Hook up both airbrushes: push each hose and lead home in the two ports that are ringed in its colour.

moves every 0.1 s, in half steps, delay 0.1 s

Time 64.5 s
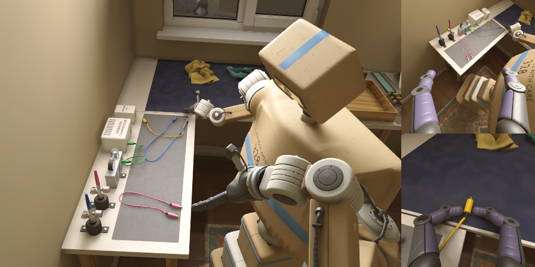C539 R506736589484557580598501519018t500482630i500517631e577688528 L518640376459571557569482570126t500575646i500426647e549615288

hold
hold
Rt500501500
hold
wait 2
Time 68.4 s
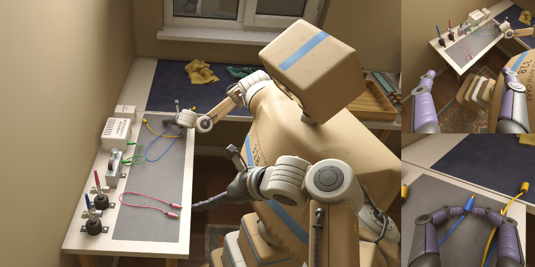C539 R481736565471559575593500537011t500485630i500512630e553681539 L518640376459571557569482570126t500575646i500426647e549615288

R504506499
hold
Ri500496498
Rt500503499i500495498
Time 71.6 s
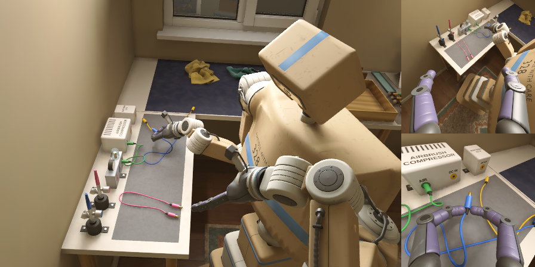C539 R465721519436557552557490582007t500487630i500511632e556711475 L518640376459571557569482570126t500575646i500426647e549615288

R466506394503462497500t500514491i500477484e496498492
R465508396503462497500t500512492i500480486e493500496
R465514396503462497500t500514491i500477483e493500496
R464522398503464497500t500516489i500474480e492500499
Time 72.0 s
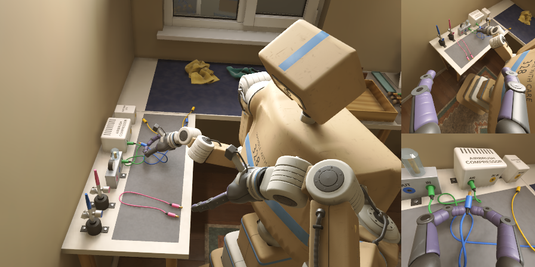C539 R457721496426557535533486593007t500487630i500511632e557710472 L518640376459571557569482570126t500575646i500426647e549615288

R466528413503466497500t500518487i500472477e491500510
R466530425503470497500t500519485i500470474e487502515
R470524450503478499500t500520485i500469473
R475518473500486500500
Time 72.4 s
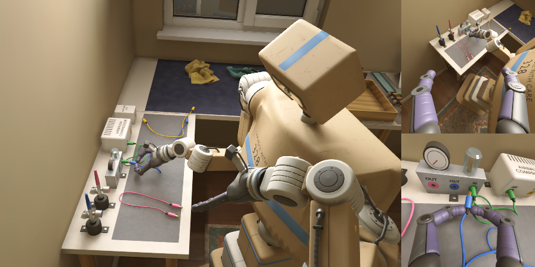C539 R449726476421558519510482598007t500487630i500511632e555710473 L518640375459571557569482570126t500575646i500426647e549615288

R482512490500492500500i500470474
R490506499500496500500t500518487i500472477
Rt500514490i500476482
R499502504t500511493i500481487
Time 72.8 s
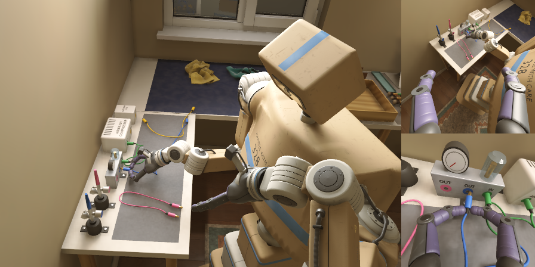C539 R445729472420558514503481598007t500488630i500511632e553711475 L518640376459571557569482570126t500575646i500426647e549615288

Rt500510494i500482488
R499504502
hold
hold
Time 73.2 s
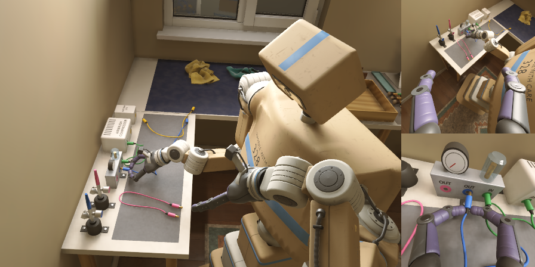C539 R444729472420558513503481598007t500487630i500511632e553711475 L518640375459571557569482570126t500575646i500426647e549615288

Rt500512492i500480486
Rt500514490i500477483
Rt500516489i500475480
Rt500518487i500472477
Rt500520485i500469473
R501502503
R506502502498498499500
R506502502498494499500i500470474
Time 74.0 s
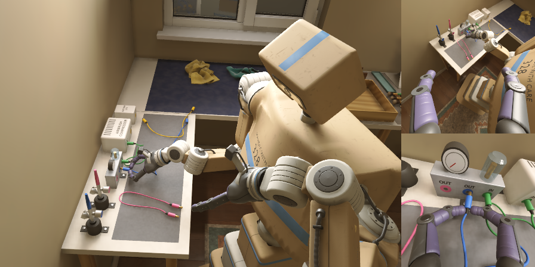C539 R444729472420558513503481598007t500487630i500511632e553711475 L518640375459571557569482570126t500575646i500426647e549615288

R508502503500492500500t500516488i500474479
R505502504500488500500t500513491i500478484
R503504503500484500500t500510494i500483489
R503504503500486500500i500483488
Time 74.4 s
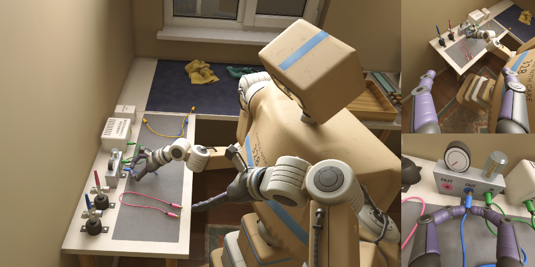C539 R445728472419558509497481598007t500487631i500511632e555711479 L518640375459571557569482570126t500575646i500426647e549615288

R504504501500490500500
hold
hold
hold
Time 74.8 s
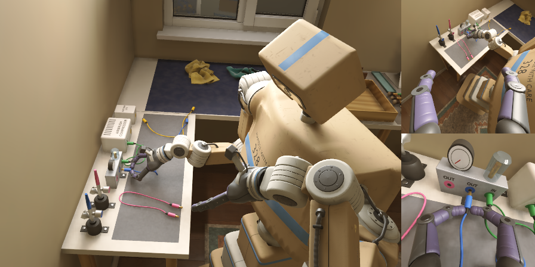C539 R446729472419559503490481598007t500487631i500510632e557711484 L518640376459571557569482570126t500575646i500426647e549615288

hold
hold
R501502503
R501502504
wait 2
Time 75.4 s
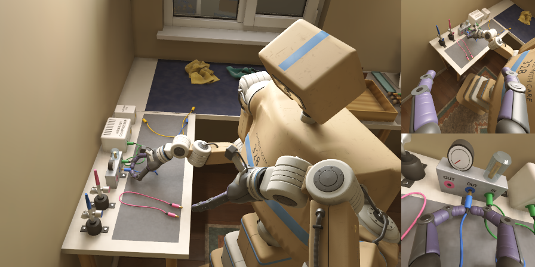C539 R446729472419559503490481598007t500487631i500510632e557711484 L518640376459571557569482570126t500575646i500426647e549615288

hold
R499502502
R497502501499498502500
R494502500
R491502501
R489500501
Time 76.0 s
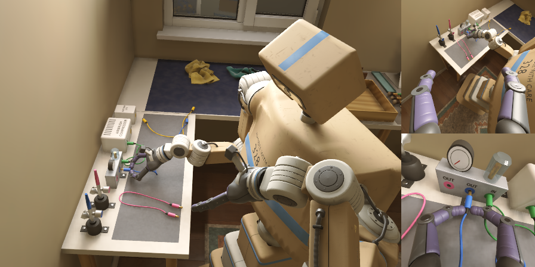C539 R445729472419558502489481598007t500487631i500510632e557711485 L518640376459571557569482570126t500575646i500426647e549615288

R491500501
R489500503t500511493i500482488
R484502503t500514491i500479486
R484502503t500516489i500477483
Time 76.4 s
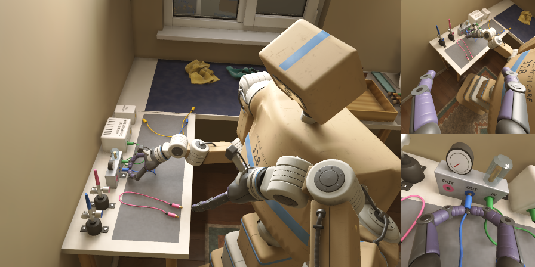C539 R443729472419558502489481598007t500487631i500510631e555711484 L519640376459571557569482570126t500575646i500426647e549615288

R489500503t500517488i500474481
R489500503t500519486i500472477
Rt500521485i500470475
hold
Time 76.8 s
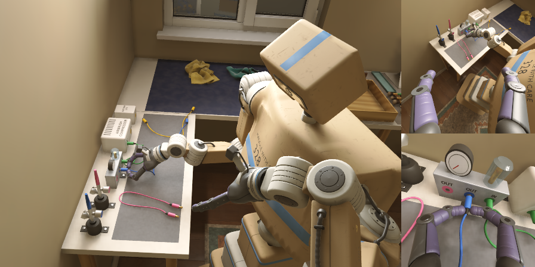C539 R442729472419558502489481598007t500487630i500511631e554711484 L519640375459571557569482570126t500575646i500426647e549615288

hold
R485502501t500524480i500465467
R480502502t500525479i500464465
R480502502
R480502502
R485500501
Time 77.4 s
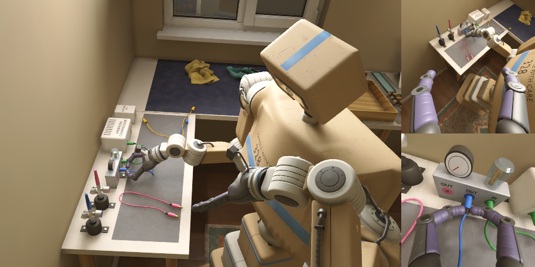C539 R441729472419558502489481598007t500487630i500511631e552711484 L519640375459571557569482570126t500575646i500426647e549615288

hold
R484502503
hold
hold
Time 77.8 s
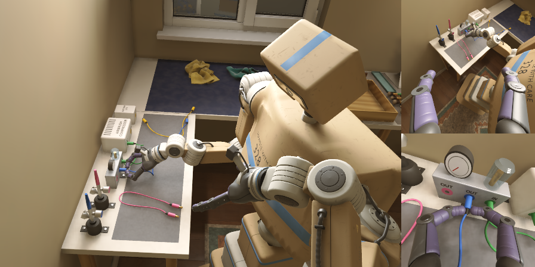C539 R441729472419558502488481598007t500487630i500511631e552711484 L519640376459571557569482570126t500575646i500426647e549615288

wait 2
R491502501
R497502501t500520485i500470476
R499504502t500508495i500487493
Rt500499500i500501500
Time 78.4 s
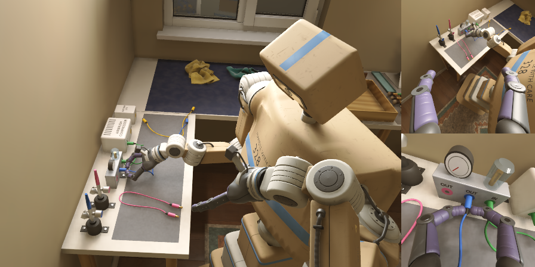C539 R441729472419558502489481598007t500487631i500511631e553711484 L518640376459571557569482570126t500575646i500426647e549615288

Rt500497500i500503500
Rt500494500i500505500
Rt500492500i500509500
Rt500496500i500507500
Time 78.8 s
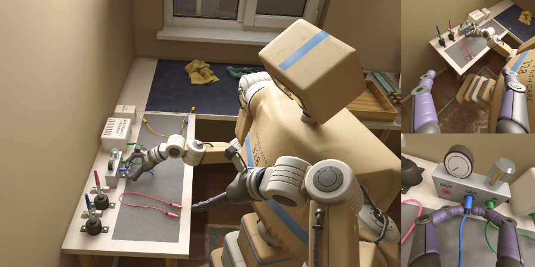C539 R441729472419558502489481598014t500483631i500513631e553711484 L518640375459571557569482570126t500575646i500426647e549615288

Ri500505500
Rt500501500i500503500
hold
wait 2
R506496502498494499500t500497500i500505501
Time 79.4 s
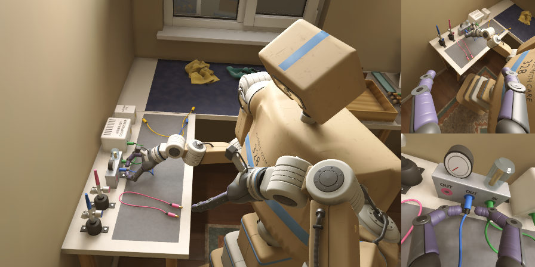C539 R441729472419558502489481598021t500481630i500519630e553711484 L518640376459571557569482570126t500575646i500426647e549615288

R512490502498486499500
R519482500498476499500i500503500e510496546
R527480496499468497500e500490576
R534484492501458496500i500499500e480478611
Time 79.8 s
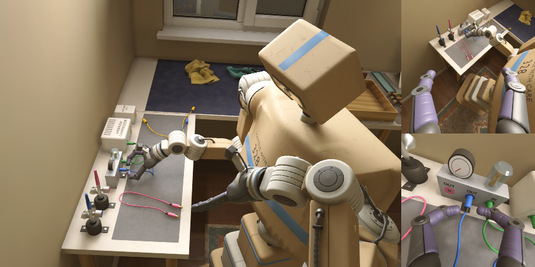C539 R443727472419558494480482596028t500478630i500523631e555710488 L518640376459571557569482570126t500575646i500426647e549615288

R540490488499450496500e462464622
R542500482498446493500e454458607
R542506476497444491500e451454591
R541506471499442491500e450456574
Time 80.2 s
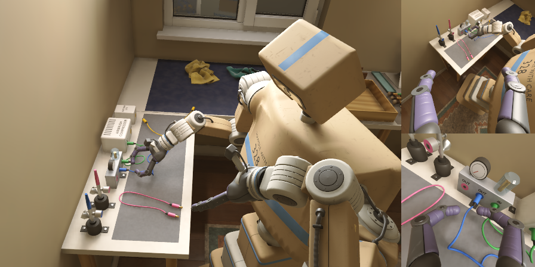C539 R450723469426560469450482584028t500478630i500522631e551704510 L518640376459571557569482570126t500575646i500426647e549615288

R541504471499440491500
R541504471498438493500
R539504471498438493500e441448552
R538502468498440493500e432438551
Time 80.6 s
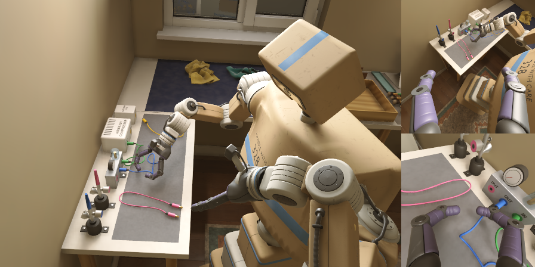C539 R459724462448564443419486557027t500478630i500522631e542697522 L518640376459571557569482570126t500575646i500426647e549615288

R537502470498442493500e426438539
R538502468498440493500e422440525
R538502468498440493500e416440512
R538502468498440493500e413444496
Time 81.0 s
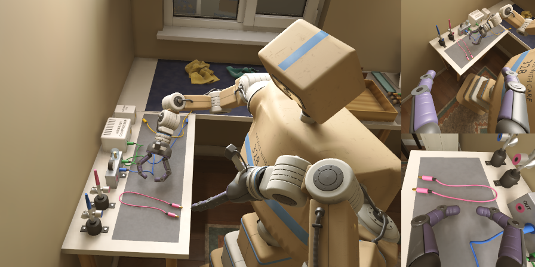C539 R467725455480565427402491518027t500478630i500522631e529685530 L518640376459571557569482571126t500575646i500426647e549615288

R538504468498440493500e412450479
R538504468498440493500e411456462
R536502468497442495500e414460448
R537504466499444496500e415460438
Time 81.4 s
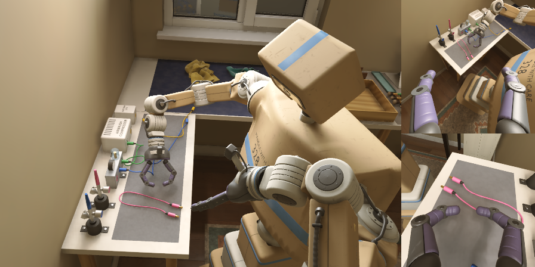C539 R476726448516564425403496475027t500478630i500522631e511675527 L518640376459571557569482571126t500575646i500426647e549615288

R537506466500444494500e418460422
R533508469500448494500e427464415
R528508473501460496500e444468427
R523510480501470498500e460474443
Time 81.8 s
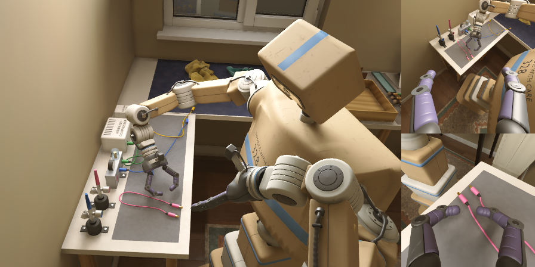C539 R484727442547562436420498440027t500478630i500522631e495668512 L518640376459571557569482571126t500575646i500426647e549615288

R515508488501482498500e477480461
R508506494502492501500
R504504499
hold
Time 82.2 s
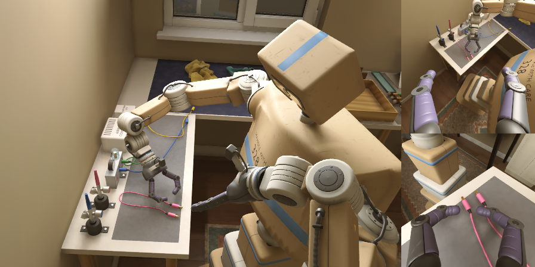C539 R487728439556561445430500429027t500478630i500522631e489664504 L518640376459571557569482570126t500575646i500426647e549615288

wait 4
R503502499
R505502497
hold
hold
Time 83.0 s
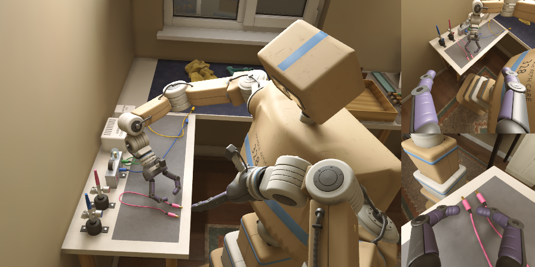C539 R487728439556562445430500428027t500478630i500522631e490665504 L518640376459571557569482570126t500575646i500426647e549615288

hold
R508510494
R517520487499502497500e502500501
R520532483499504497500e502502501
R517536487e503506499
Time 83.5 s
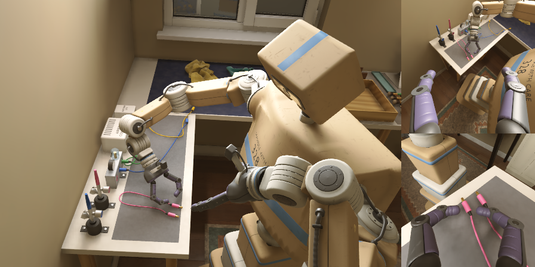C539 R489730437556561444430500429027t500478630i500522631e490665505 L518640376459571557569482570126t500575646i500426647e549615288

R513532492e501504496
R505522497t500505500i500495500e499500496
R502514501e497498495
R502508501i500495500
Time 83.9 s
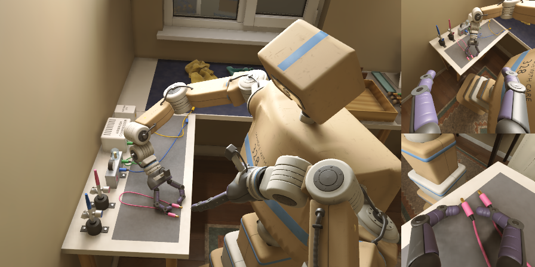C539 R491736436556561444429500430026t500479630i500521631e490667504 L518640376459571557569482570126t500575646i500426647e549615288

R502508501t500503500i500495500
Ri500495500
Rt500502500i500495500
Rt500503500i500495500
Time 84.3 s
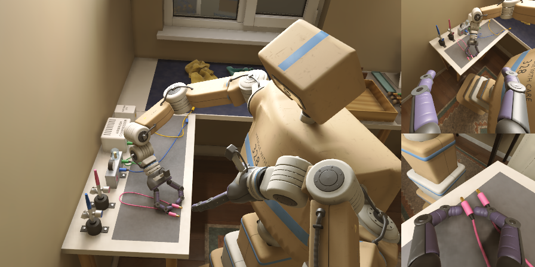C539 R491736435556561443429500430017t500483630i500517631e490666503 L518640376459571557569482570126t500575646i500426647e549615288

Rt500503500i500495500
Rt500503500i500495500
Rt500500501i500499500
Rt500506497i500488494
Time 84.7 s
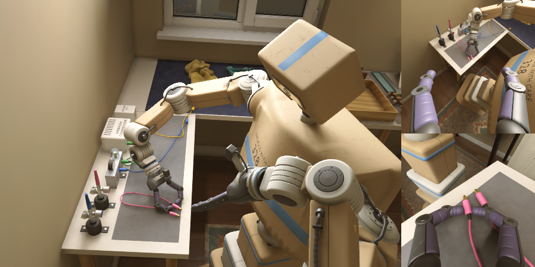C539 R491736435556561443429500430012t500485630i500514631e490666503 L518640376459571557569482570126t500575646i500426647e549615288

Rt500513491i500478485
Rt500519487i500471477
Ri500473479
Rt500519487
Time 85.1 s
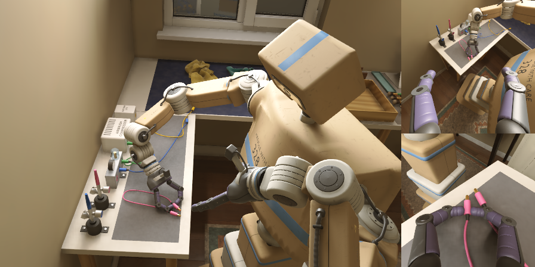C539 R491736435556561443429500430008t500487629i500511629e490667504 L518640376459571557569482570126t500575646i500426647e549615288

hold
Ri500472479
R504506501502502501500
R504502501502506501500
R503494503500514500500
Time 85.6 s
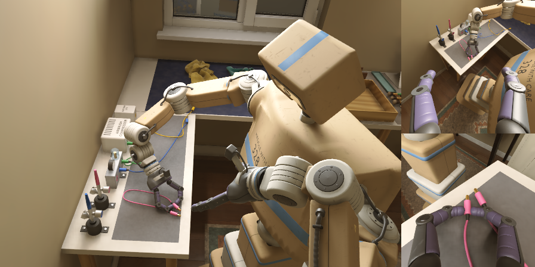C539 R491736435555561443428500430007t500487629i500511629e490667504 L518640376459571557569482570126t500575646i500426647e549615288

R497486508501526503500
R490482511501536504500t500520486i500471478
R482482517501548504500t500517488i500475482
R474484521501554504500t500514491i500479486
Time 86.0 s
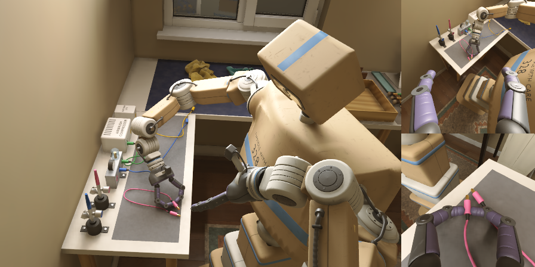C539 R490734436544563436418499443007t500487630i500511630e496668515 L518640376460571557569482570126t500575646i500426647e549615288

R469490523503558505500t500511493i500483490
R467496525503558505500t500513492i500481488
R467498525500558506500t500515490i500478485
R467498523500558506500t500517488i500476482
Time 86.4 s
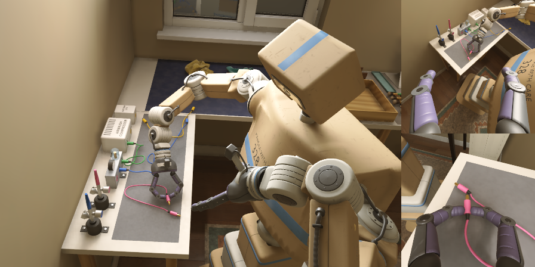C539 R482731441513565425402497481007t500487630i500511630e509667531 L518640376460571557569482570126t500575646i500426647e549615288

R465498522502558507500t500519487i500473480
R465498522502558507500t500520485i500471477
R468498521502558507500e523488518
R466500520502558507500i500471476
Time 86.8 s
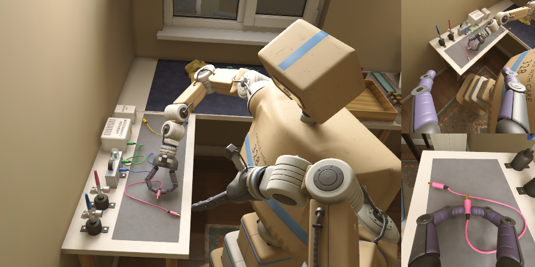C539 R474731446478566428403492522007t500487630i500511630e519665539 L518640376460571557569482570126t500575646i500426647e549615288

R466500520502558507500
R466500520502558507500
R464498520502560507500
R465498518504558508500
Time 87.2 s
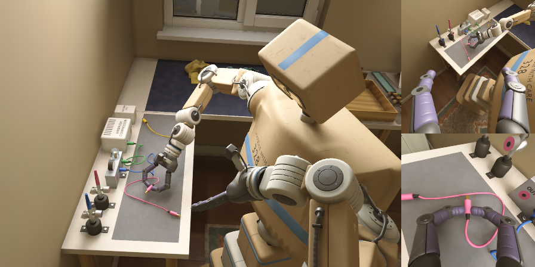C539 R465730451448565445421488560007t500487630i500511630e522666540 L518640376460571557569482570126t500575646i500426647e549615288

R463500517504558508500
R463500515504558508500e499568453
R470500513503550505500
R473500510503542505500
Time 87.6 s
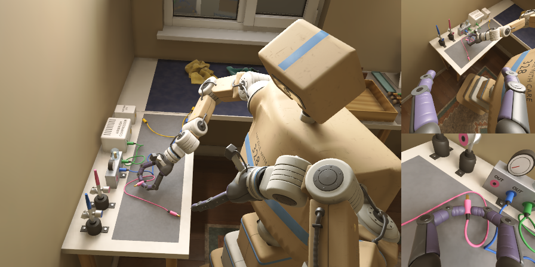C539 R456729456428563473454484587007t500487630i500511630e523678533 L518640376459571557569482570126t500575646i500426647e549615288

R475502511504538506500
R476502509505534504500
R473502504503528503500
R471500499503524505500e507562397
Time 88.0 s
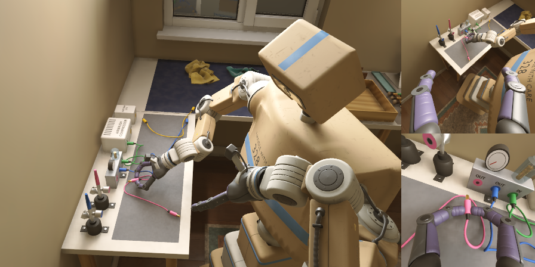C539 R452729459422562495480483597007t500487630i500511630e519690519 L518640376459571557569482570126t500575646i500426647e549615288

R469498498502522507500e551584382
R476506509505522504500e565572387
R482510511506516502500e545544414
R489508507506508502500e521518450
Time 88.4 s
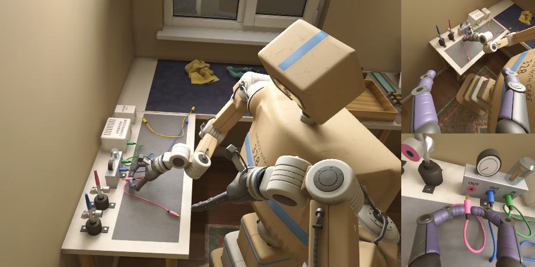C539 R446728460421561508497483599007t500487630i500511630e527703498 L518640376459571557569482570126t500575646i500426647e549615288

R493504502503504503500i500472477e507508471
Rt500516489i500476483e505504478
R498502499t500513491i500480487
Rt500510494i500485491e504504487
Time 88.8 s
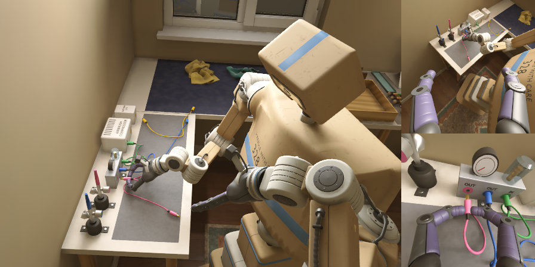C539 R445729461421560513501481598007t500487630i500511630e531706492 L518640376459571557569482570126t500575646i500426647e549615288

hold
hold
hold
hold
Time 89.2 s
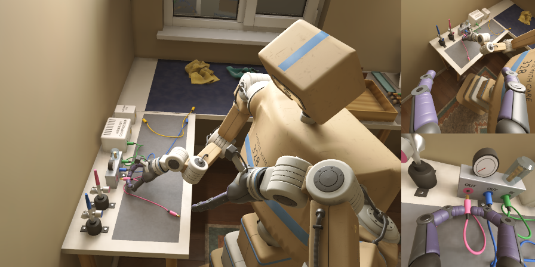C539 R444729460421560513501481598007t500487630i500511631e532707490 L518640376459571557569482570126t500575646i500426647e549615288

hold
R499502502
hold
R499504502
R499504502
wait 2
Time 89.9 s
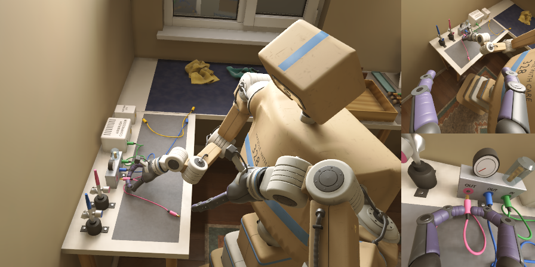C539 R444729461421560513501481598007t500487630i500511630e532707491 L518640376459571557569482570126t500575646i500426647e549615288

R497502501500506500500t500512492i500483489e496502473
R494502500500512500500t500513491i500481488e494502456
R494502500500510500500e497502459
R495502503e501502473
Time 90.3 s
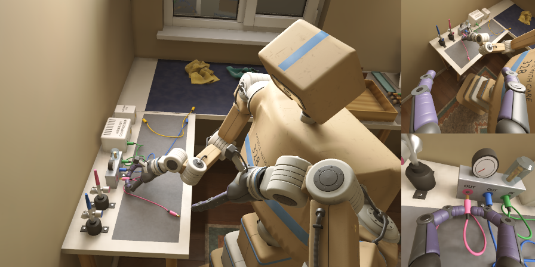C539 R443729461422560516505481598007t500487630i500511630e532707487 L518640376459571557569482570126t500575646i500426647e549615288

R492502504500502500500e502502482
R491502501e499500485
R489502501e498500487
R489502503e498500487
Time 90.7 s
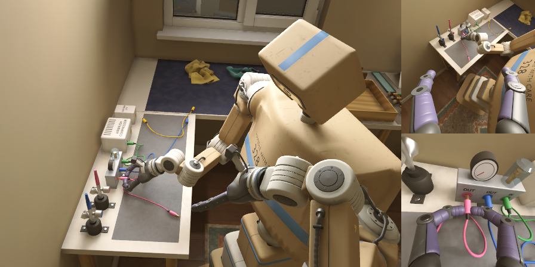C539 R442729461422560518507481598007t500487630i500511630e532708483 L518640376459571557569482570126t500575646i500426647e549615288

R489500503t500514490i500479486e498500487
R487502502t500517488i500475482e496500486
R484502503t500519486i500472478e496500486
Rt500521484i500469475e498500487
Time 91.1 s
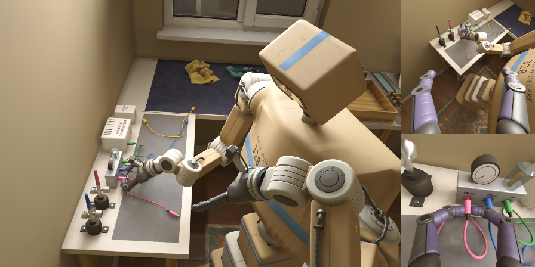C539 R440729461422560518507481598007t500487630i500511630e533708480 L519640375459571557569482570126t500575646i500426647e549615288

R489500503t500523482i500467471
Rt500525480i500465467
hold
hold
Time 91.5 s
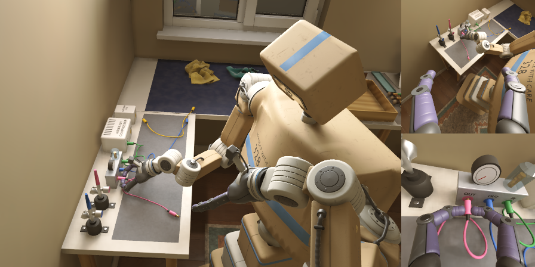C539 R439729460422560518507481598007t500488630i500511630e534708479 L519640375459571557569482570126t500575646i500426647e549615288

R486500504
R484500505
R481500506
R479500506
R481500506
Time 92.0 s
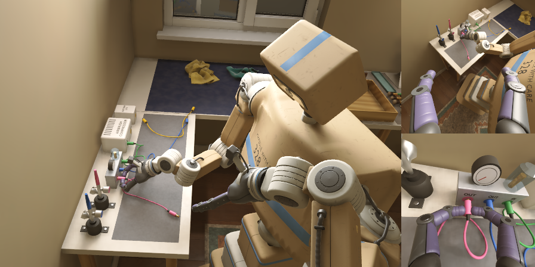C539 R439729461422560517507481598007t500488630i500511630e534708479 L519640375459571557569482570126t500575646i500426647e549615288

hold
hold
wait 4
R494500506
R498502506t500519486i500470477
